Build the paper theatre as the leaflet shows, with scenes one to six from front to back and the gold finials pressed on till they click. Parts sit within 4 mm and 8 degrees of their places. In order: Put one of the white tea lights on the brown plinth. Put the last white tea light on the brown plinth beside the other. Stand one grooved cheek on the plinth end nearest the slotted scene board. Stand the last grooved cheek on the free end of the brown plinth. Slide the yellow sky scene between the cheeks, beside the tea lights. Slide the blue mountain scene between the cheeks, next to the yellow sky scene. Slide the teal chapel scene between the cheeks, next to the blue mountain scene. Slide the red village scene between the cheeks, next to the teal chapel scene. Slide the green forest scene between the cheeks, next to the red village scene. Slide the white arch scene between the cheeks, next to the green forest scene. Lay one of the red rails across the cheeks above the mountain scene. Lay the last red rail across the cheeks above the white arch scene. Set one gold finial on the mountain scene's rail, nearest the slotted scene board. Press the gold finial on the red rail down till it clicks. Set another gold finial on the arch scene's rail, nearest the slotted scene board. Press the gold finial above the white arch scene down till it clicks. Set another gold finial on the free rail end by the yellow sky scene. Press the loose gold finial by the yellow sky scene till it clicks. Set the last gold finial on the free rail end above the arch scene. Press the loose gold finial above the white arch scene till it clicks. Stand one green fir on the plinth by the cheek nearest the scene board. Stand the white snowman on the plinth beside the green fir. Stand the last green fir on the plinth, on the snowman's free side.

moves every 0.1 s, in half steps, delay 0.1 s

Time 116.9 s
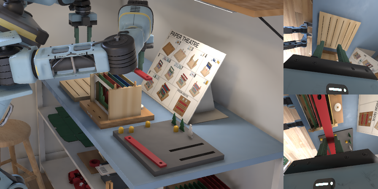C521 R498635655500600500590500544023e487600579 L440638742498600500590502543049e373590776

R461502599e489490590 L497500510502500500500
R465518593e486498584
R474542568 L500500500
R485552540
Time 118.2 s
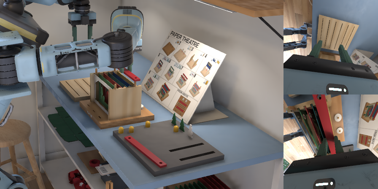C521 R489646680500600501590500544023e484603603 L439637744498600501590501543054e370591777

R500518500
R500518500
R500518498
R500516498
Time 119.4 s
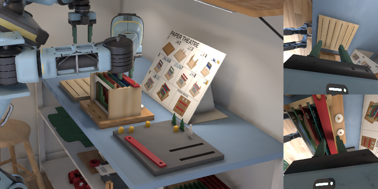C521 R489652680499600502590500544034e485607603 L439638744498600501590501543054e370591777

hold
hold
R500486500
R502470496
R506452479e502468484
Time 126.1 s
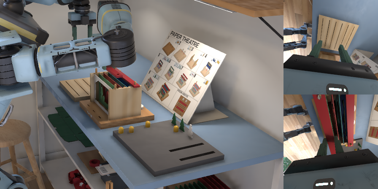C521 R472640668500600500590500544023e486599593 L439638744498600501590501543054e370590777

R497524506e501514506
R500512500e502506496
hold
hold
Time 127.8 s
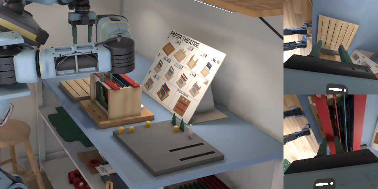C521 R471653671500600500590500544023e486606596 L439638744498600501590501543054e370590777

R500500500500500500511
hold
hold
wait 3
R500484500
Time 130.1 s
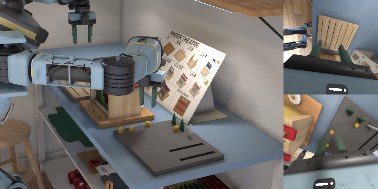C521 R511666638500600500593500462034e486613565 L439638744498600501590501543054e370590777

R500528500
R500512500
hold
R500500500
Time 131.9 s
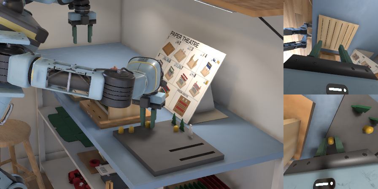C521 R511684638500600500591500459019e485622566 L439638744498600501590501543054e370590777

hold
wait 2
R500484502
R500464502
R499434506
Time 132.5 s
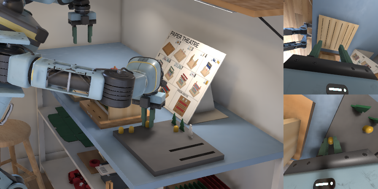C521 R511683638500600500591500459017e486621566 L439638744498600501590501543054e370590777

R495412511e505456505
R490400521e506448517
R483402530e505452526
R477408545e505460542
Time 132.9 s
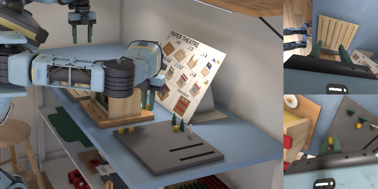C521 R510665641500600501591500459017e486613567 L439638744498600501590501543054e370590777

R471416558e502460550
R464428569e502464566
R459440577e499468573
R456454584e494470581
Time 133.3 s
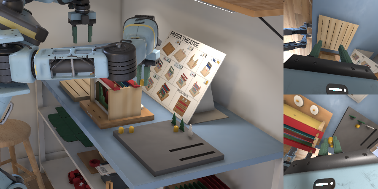C521 R504646653500600501591500459017e487604578 L439637744499600501590501543054e370590777

R454458590502500500500
R450474591
R450484591
R451486594
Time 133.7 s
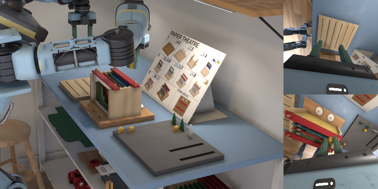C521 R494638671500600500591500459017e485599596 L439638744498600501590501543054e370589777

R451492594e467486593
R451500594e460490589
R452512590e458500586
R464532569e466512567
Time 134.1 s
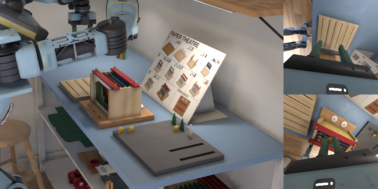C521 R483636692500600500591500459017e478596617 L439638744498600501590501543054e370590777

R477548543e480520539
R488540520e494522515
R497524504e501516506
R500510500e502508500
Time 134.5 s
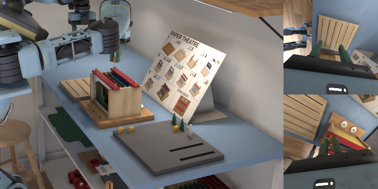C521 R477644703500600500591500459017e473600627 L439638744498600501590501543054e370590777

Re502502496
R500502500
hold
hold
hold
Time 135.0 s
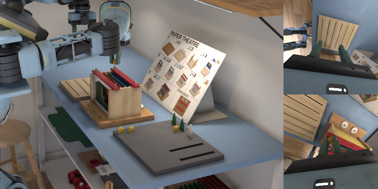C521 R477645703500600501591500459017e473601627 L439638744498600501590501543054e370590777

R500506500
R500512500
R500518500
R500518500
R500514500
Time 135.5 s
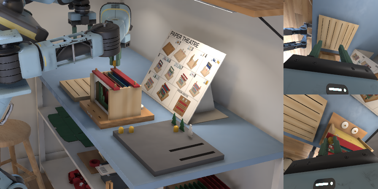C521 R477648703500600501591500459017e473602626 L439638744498600501590501543054e370590777

R500512500
hold
hold
hold
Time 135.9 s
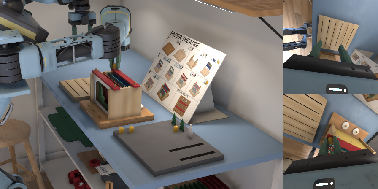C521 R477650703500600501591500459017e473604626 L439638744498600501590501543054e370590777

R500500500498500500510
R500500500498500500507
hold
hold
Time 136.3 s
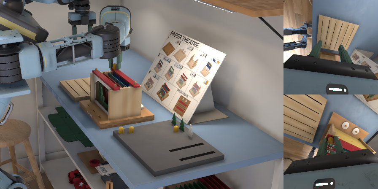C521 R477650703500600500591500459024e473604627 L439638744498600501590501543054e370590777

R500492502
R502478502
R500472500
R500474500
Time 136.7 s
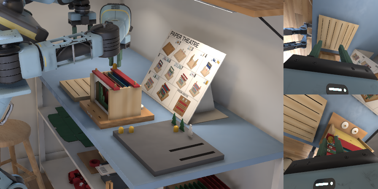C521 R477647703500600500591500459024e473603627 L439638744498600501590501543054e370590777

R500482500
R500492500
R500498500
R500500500500500502476
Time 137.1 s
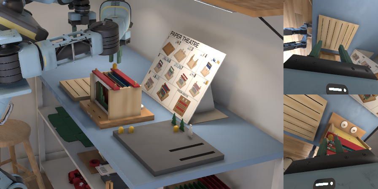C521 R477644703500600500591500459024e472601627 L439638744498600501590501543054e370590777

hold
hold
hold
hold
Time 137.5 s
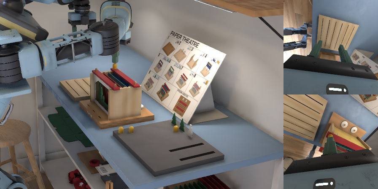C521 R477644703499600500591501459000e472601627 L439638744498600501590501543054e370590777

R500506500
R500512500
R500516500
R500520500
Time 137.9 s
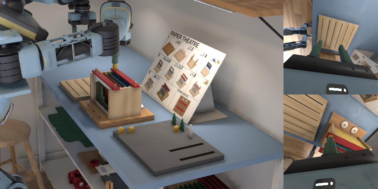C521 R477645703499600500591501459000e472601627 L439637744498600501590501543054e370590777

R500526500
R502528500
R502528500
R502528500498500500500
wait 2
R502514498e502500496
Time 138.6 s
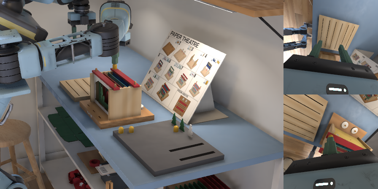C521 R477646703500600501591501459000e472602627 L439637744499600501590501543054e370590777

R502494496e500488498
R504464479e508476483
R507436457500504500532
R511448424500508500500
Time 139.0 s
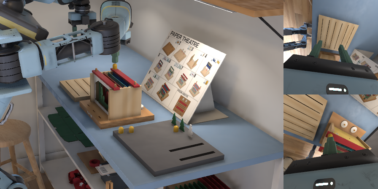C521 R478642702499600500591501459000e473599626 L439638744498600500590501543054e370589777

R515474404500510500500
R516498393500512500500e546502396
R516510393500512500500e537506391
R514516394500512500500e529512392
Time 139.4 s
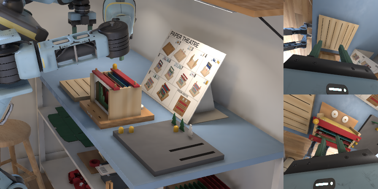C521 R480636683500600501588500453032e482597607 L439638744498600500590501543054e370590777

R514520394498514500500e521516393
R514524396498514500500e514518396
R514530398498512502500e506520399
R514536398500512502500
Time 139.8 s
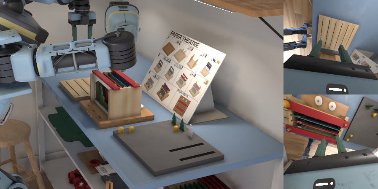C521 R483640660500600501583500444032e487600584 L439637744498600500590501543054e370590777

R514542402500514500500
R511554406498514500500
R510560414498512500500
R509574426500512500500
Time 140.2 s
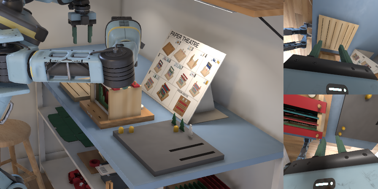C521 R486649638500600501577500436032e485606561 L439638744498600501590501543054e370589777

R509584441500510500500
R503584461500506500500e485532461
R502576480498504500500e492526481
R501550494e497520494
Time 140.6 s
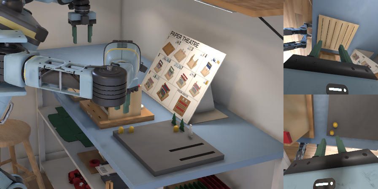C521 R487667625500600501572501431032e481614548 L439638744498600501590501543054e370590777

R500526500500500500500e500510500
R498512500
R500502500
hold
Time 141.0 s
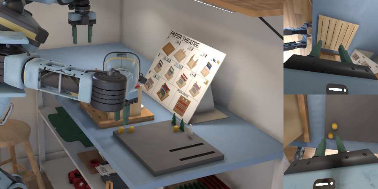C521 R487674624500600500572500430032e481617547 L439638744498600500590501543054e370590777

hold
R500512500500500500496
R500524500
R500538500
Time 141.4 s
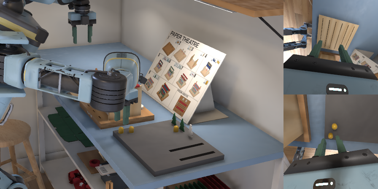C521 R488675624500600500572500430028e481617547 L439637744498600501590501543054e370590777

R500542500
R498534500
R500520500
hold
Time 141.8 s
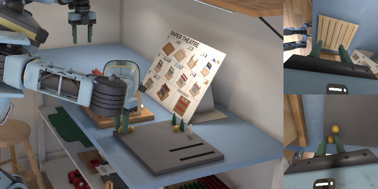C521 R488683624500600500572500430028e480621548 L439638744498600501590501543054e370590777

hold
R500500500500500500472
hold
hold
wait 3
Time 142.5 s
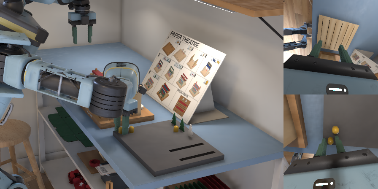C521 R488684624500600500572500430028e480622548 L439638744498600501590501543054e370590777

hold
hold
hold
hold
R500484500
